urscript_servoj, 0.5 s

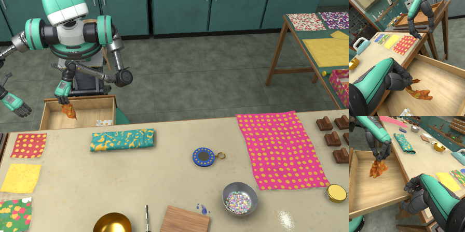R joints 41 63 -22 104 100 -79 -19, 467 -251 943, -22 20 -96, 65 76 1, 32, tips 15 23 124, 21 70 126, 4 71 125, -13 72 122, -28 73 109. L joints 53 17 -53 123 30 -97 43, 415 -61 937, -2 -7 -100, -88 48 -2, 0, tips 15 -40 125, 22 -50 126, 3 -50 126, -13 -47 122, -28 -49 110. Torso joints 225. Base. Camera 1759 421 2270, -66 8 -75, 10 99 1
servoj([0.7106, 1.1042, -0.3831, 1.8119, 1.7389, -1.3717, -0.3267]) # right
rq_move(169) # right
set_thumb([0.015, 0.023, 0.124]) # right
set_index([0.021, 0.070, 0.126]) # right
set_middle([0.004, 0.071, 0.125]) # right
set_ring([-0.013, 0.072, 0.122]) # right
set_little([-0.028, 0.073, 0.109]) # right
servoj([0.9167, 0.2925, -0.9217, 2.1502, 0.5305, -1.6918, 0.7525]) # left
rq_move(255) # left
set_thumb([0.015, -0.040, 0.125]) # left
set_index([0.022, -0.050, 0.126]) # left
set_middle([0.003, -0.050, 0.126]) # left
set_ring([-0.013, -0.047, 0.122]) # left
set_little([-0.028, -0.049, 0.110]) # left
set_torso([0.225])
set_base([0.000, 0.000, 0.0000])

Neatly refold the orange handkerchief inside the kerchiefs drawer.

servoj([0.6455, 1.1176, -0.3670, 1.8650, 1.7469, -1.2724, -0.0693]) # right
set_index([0.021, 0.071, 0.125]) # right
set_ring([-0.012, 0.072, 0.122]) # right
set_little([-0.028, 0.074, 0.109]) # right
servoj([0.9105, 0.2757, -0.9045, 2.1632, 0.4708, -1.7549, 0.8666]) # left
set_thumb([0.016, -0.054, 0.121]) # left
set_index([0.021, -0.043, 0.123]) # left
set_middle([0.004, -0.047, 0.124]) # left
set_base([0.000, 0.000, -0.0002])
